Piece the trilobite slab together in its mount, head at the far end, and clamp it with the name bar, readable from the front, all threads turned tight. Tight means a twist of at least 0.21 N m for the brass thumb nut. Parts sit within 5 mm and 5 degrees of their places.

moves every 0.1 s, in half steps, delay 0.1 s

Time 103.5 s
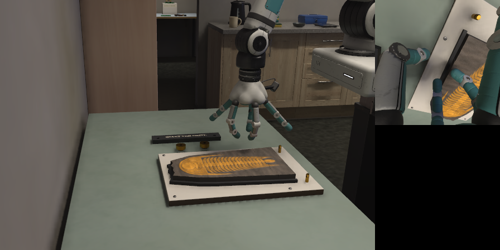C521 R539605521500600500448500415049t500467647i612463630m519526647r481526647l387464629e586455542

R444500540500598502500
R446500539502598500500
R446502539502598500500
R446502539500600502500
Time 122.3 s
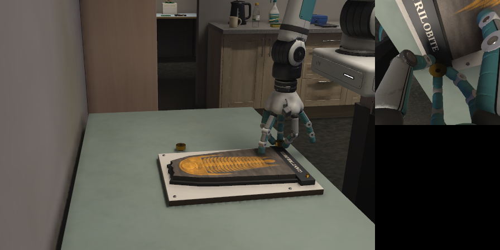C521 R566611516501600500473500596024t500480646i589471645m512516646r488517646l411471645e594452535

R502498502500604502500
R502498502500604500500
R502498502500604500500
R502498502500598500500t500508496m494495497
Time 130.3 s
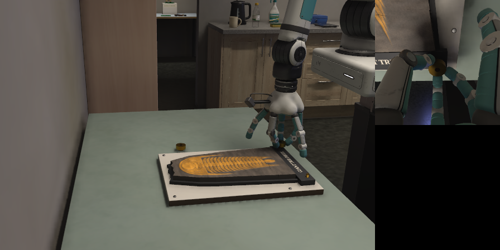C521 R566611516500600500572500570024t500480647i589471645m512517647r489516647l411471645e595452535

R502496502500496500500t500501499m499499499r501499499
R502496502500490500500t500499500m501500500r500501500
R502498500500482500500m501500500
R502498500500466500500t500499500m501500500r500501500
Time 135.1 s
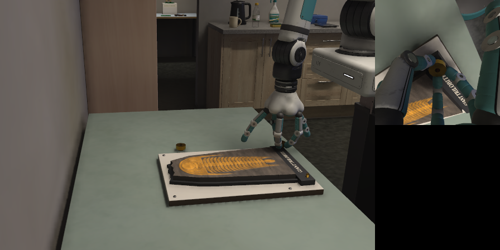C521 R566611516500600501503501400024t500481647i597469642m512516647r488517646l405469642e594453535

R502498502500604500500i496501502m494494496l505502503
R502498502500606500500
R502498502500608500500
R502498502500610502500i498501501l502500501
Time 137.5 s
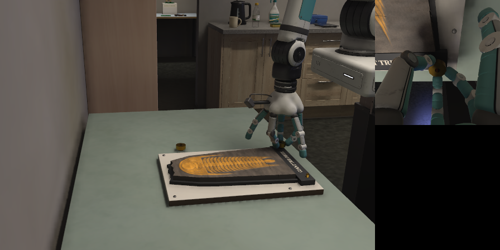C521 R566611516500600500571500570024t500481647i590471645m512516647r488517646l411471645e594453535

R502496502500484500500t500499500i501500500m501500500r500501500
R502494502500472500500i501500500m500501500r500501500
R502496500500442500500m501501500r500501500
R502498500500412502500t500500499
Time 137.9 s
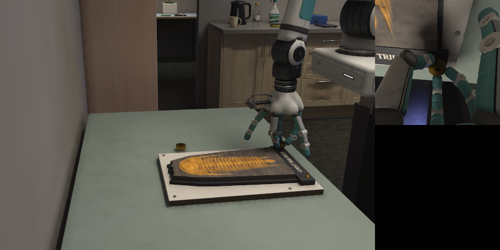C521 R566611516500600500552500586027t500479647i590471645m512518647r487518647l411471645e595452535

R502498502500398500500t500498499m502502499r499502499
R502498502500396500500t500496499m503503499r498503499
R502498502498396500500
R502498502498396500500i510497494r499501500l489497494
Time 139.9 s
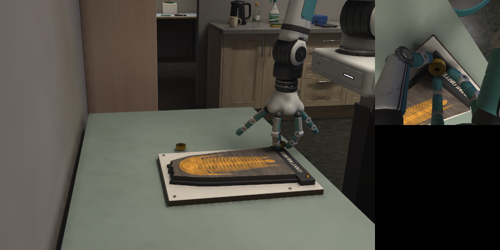C521 R566611516500600500527500404035t500475646i612464629m515520646r485521647l388463629e595452535

R500498502500396500500
R500498502500396500500
R502498502500396500500
R502498502500396500500
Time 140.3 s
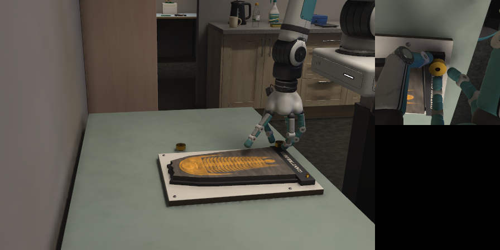C521 R566611516500600500587500450035t500475646i612464629m515520646r485521647l388463629e595452535

R502498502500396500500t500501500m499500500r501499500
R502500502500396500500t500504500m497497500r503496500
R502500502500396500500
R502498502500426500500t500504500m497496500r503496500
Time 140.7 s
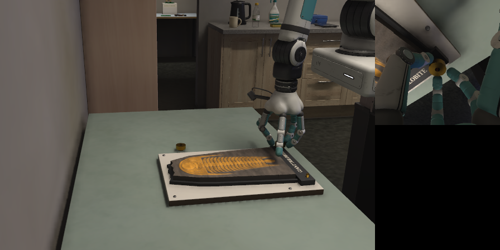C521 R566611516500600500597500525029t500477646i612464629m513519646r487518647l388463629e595452535

Rt500504500m497496500r503496500
R502498502498504500500t500499500m497496500r500499500
R502498502498522500500t500503498m499498498r502497498
R502500502500548500500t500506497i496501504m498496497r504495497l503501503
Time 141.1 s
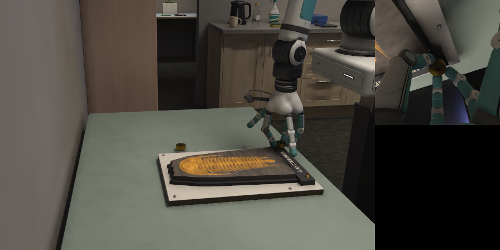C521 R566611516500600500595500531027t500477647i612464629m512516647r488517647l388463629e595452535

R500500500500578500500t500510495i494502505m496495496r505493495l506502505
R500498500500598500500t500506497m497497498r502494497l506502505
R502498502500604500500t500506497i494502505r501493497l506502505
R502498502500604500500t500507497i494502505m496497498r502492497l506502505
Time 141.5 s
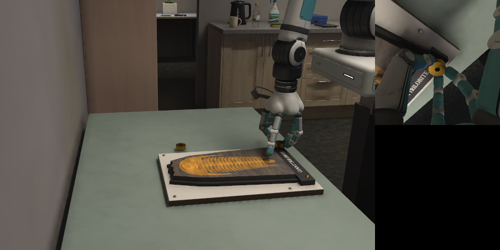C521 R566611516500600500594500466025t500479646i606466635m512516646r489517647l394465635e594452535

R502498502500604500500i494502505m496496497r502491496l506502505
R500498502500604500500i494502504l506502504
R500498502500604500500i495502504l505502503
R502498502500604500500i496501503
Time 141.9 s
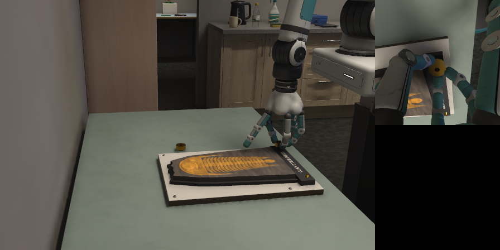C521 R566611516500600500544500410024t500480646i600468640m512516646r489517647l401468640e594452535

R502498502500604500500i496501502l505502503
R502498502500604500500i500500499l506502503
R502498502500606500500
R502498502500606500500i497501501r502491496l504501502
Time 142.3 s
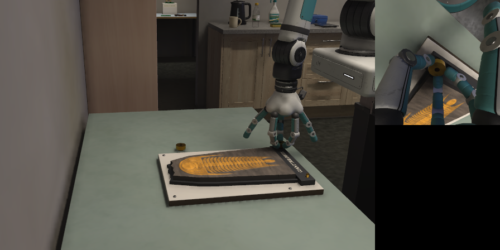C521 R566611515500600500468500405024t500480646i597468641m512516646r489517647l407470643e594452535

R502498502500608500500i494502504m496497498l504501502
R502498502500608500500
R502498502500608500500i495502503
R502498502500610500500i499500500m497496498
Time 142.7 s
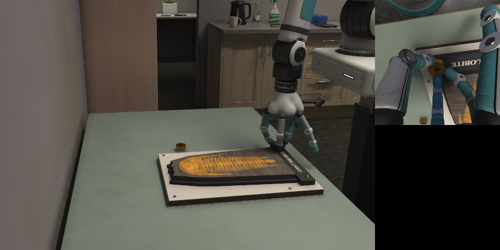C521 R566611515500600500410500457024t500479646i592470644m511516646r488517647l410471645e594453535

R501498504500610500500
R501498504500608500500i499500500r502491496
R503498503500608500500
R503498503500610500500
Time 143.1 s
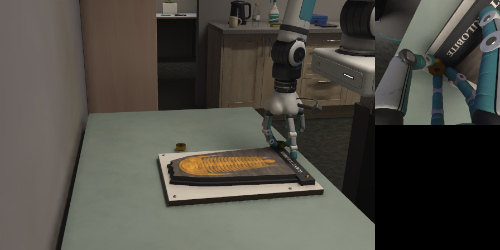C521 R566611516501600500406500535024t500480646i591470644m512516646r488517647l410471645e594453535

R503498503500610500500
R503498503500608500500
R502498502500606502500
R502498502500604502500
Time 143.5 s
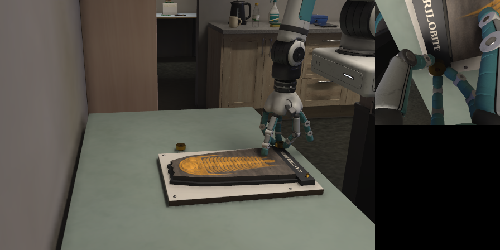C521 R566611516500600500461500592024t500479646i590471645m511516646r488517647l410471645e594453535

R504498501500604500500
R502498500500604500500
R502498502500604500500
R502498500500604500500i499501500m496497498r502490496
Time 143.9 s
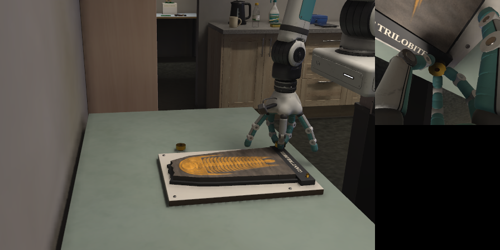C521 R566611516500600500536500593024t500480646i590471645m511516646r488517647l410471645e594453535

R502498500500592500500
R502498500500554502500
hold
hold
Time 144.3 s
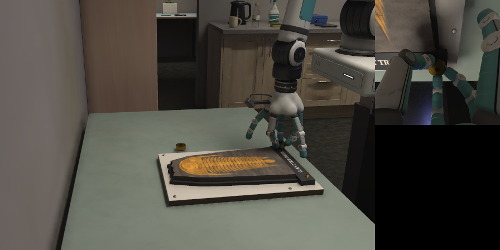C521 R566611516500600500572500569025t500479646i589472645m511516646r488517647l410471645e594453535

R502496500500496500500m497497498r502491496
R502496500500490500500t500503498m499499499r501496498
R502496500500482500500t500500499m500501500r500501500
R502496500498470500500t500499500
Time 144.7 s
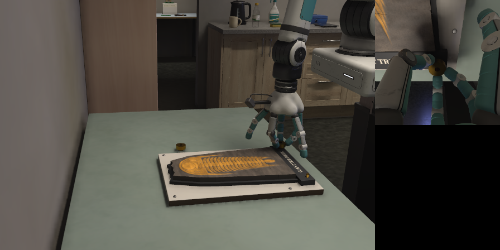C521 R566611516500600500568500574026t500479646i589472645m512517646r488517647l410471645e594452535

R502496502498442500500m501500500r499501500
R502496502500414500500t500499500m501500500
R500498502500398500500t500498500i501499499m502501500r498502500l498500499
R500498502500394500500m502501499r498502500
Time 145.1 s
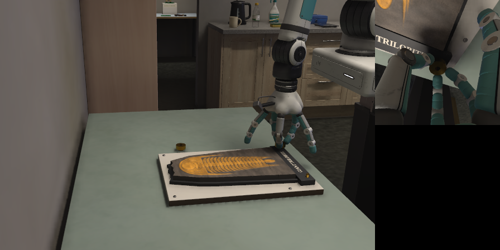C521 R566611515500600500517500599029t500477646i589471645m513519647r487518647l410471645e595452535

R502498502500392500500i503499499r498502500l497499499
R502498502500392500500t500499500i508497496m501501500r499502500l491497495
R502500502498394500500t500499500i511496494r499501500l487496492
R502500502498394500500i516495490m501501501l485495489
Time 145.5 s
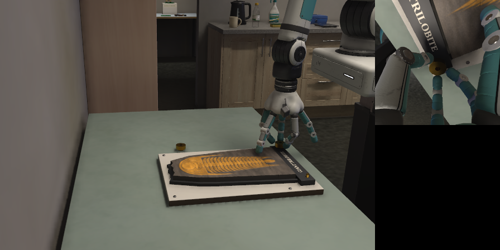C521 R566611516500600500442500581033t500476646i596469641m514520646r485520647l402468641e595452535

R502498502500392500500i514495490l488496491
R502498502500392500500i511497491l491497492
R500498502500394500500i506498495l494498495
R500500502500394500500i504499497
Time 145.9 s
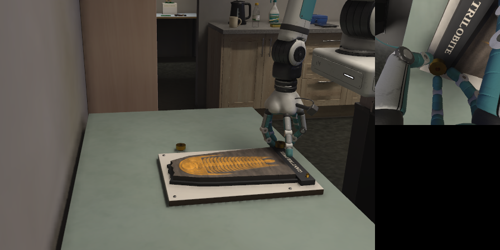C521 R566611516500600500401500515034t500475646i610464631m515520647r485521647l390464631e595452535

R502500500500392500500
R502498500500392500500
R502498502500394500500
R502498502500394500500
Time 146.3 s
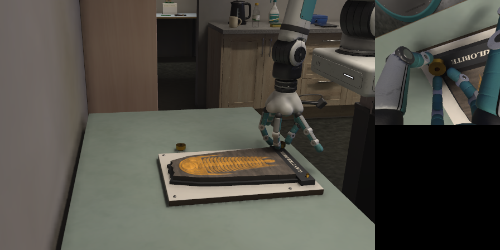C521 R566611515500600501420500440034t500475646i613463629m515520647r485521647l388464629e595452535

R502498502500394500500
R502498502500392500500
R502500502500392500500
R502500502500394500500
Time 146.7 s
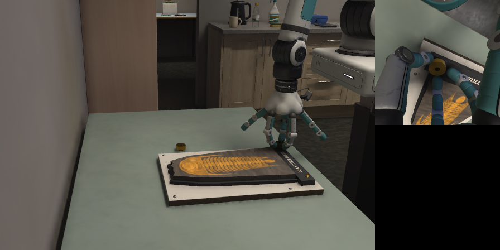C521 R566611516500600501487501401034t500475646i613463630m515520647r485521647l388464629e595452535

R502498502500394500500
R502498502500394500500
R502498502500394500500
R502500502500396500500r501499500
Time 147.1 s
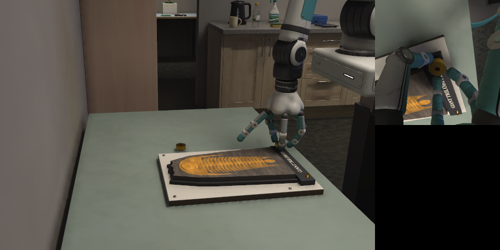C521 R566611516500600500562501421034t500475646i613463630m515520647r485521647l388464629e595452535

R502498502500398500500t500503500m498497500r503496500
R502498502500398500500t500504500m497496500
R502498502500414500500m497496500r503495500
Rt500504501m497496500r504495500
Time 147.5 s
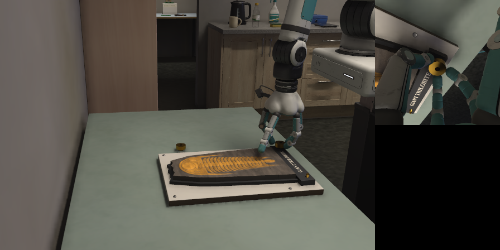C521 R566611516500600500598501481027t500478646i613463630m513517647r487517647l388464629e595452535

R502500502500496500500m497496500r501499500
R502500502498518500500t500501499m499498499r503498498
R502500502498538500500t500504496i499500501m497496497r504496496l502501502
R500500502500570500500t500507495i495501504m496495496r505493496l506502505
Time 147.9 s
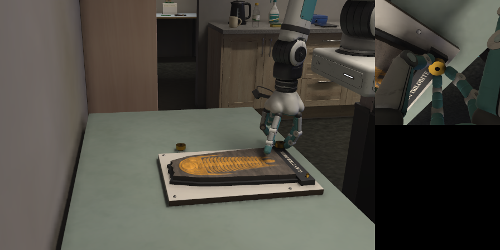C521 R566611516500600500596500472025t500479647i612464630m512515647r488516647l388464630e594452535

R500498502500594500500i493502506m495497497r503494497
R500498502500602500500t500506497l506502505
R502498502500604500500t500507497i494502505m495496497r504493497l506502505
R502498502500604500500i494502505m494495497r504492496l506502505
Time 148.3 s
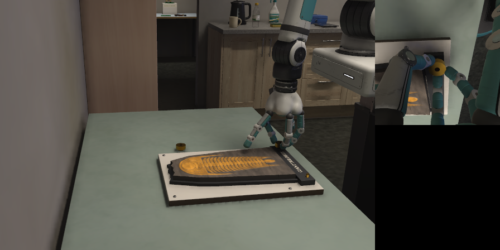C521 R566611516500600500553500415024t500480646i606465636m512515646r488516647l395466635e594453535

R502498502500604500500i494502505l506502504
R502498502500604500500l506502504
R502498502500606500500l507502504
R502498502500608500500l507502504
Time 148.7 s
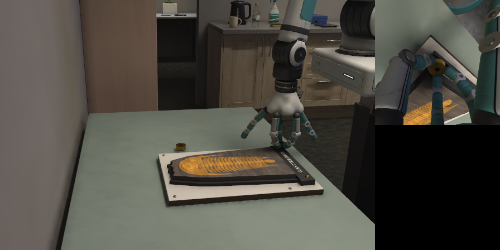C521 R566611515500600500478500402024t500480646i600467640m512515647r488516647l402468640e594453535

R502498502500608500500l507502504
R502498502500608500500l506502503
R502498502500610500500
R502498502500610500500
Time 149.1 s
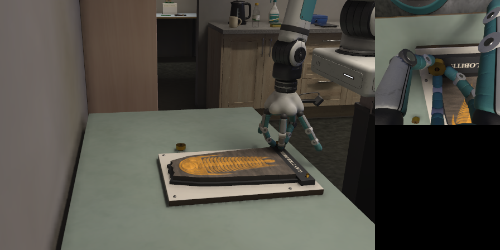C521 R566611515500600500414500448024t500480646i600467640m512515647r488516647l409471644e594453535

R502498502500608500500
R502498502500608500500
R502498502500582500500t500505498m494499497r501493497l501500500
R502498502500538500500m492500498r500492497
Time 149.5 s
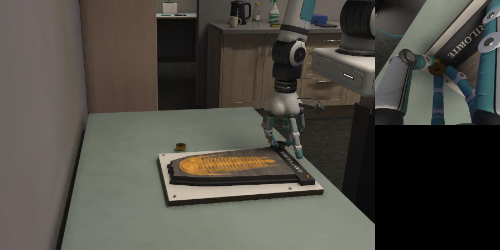C521 R566611515500600500402500518024t500480646i600467640m514514647r490517647l410471645e594453535

Rm490500497r500491496
Rt501507496m490499497r500490496
Rm493496496r502491496
Rt500504498m498497498r500495498
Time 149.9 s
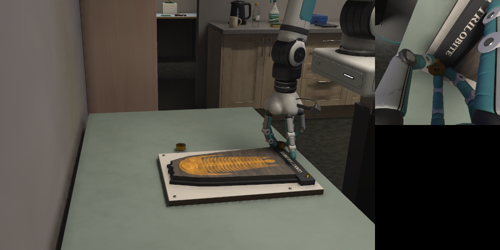C521 R566611515500600500402500522024t500479646i600467640m510517646r489517647l411471645e594453535

R503496503500496500500t500500501m503498500r500501500
R503496503500488500500m503499500
R502498502498478500500t500499500m503499500r500501500
R502500502498454500500t500499499m503499500r499501500
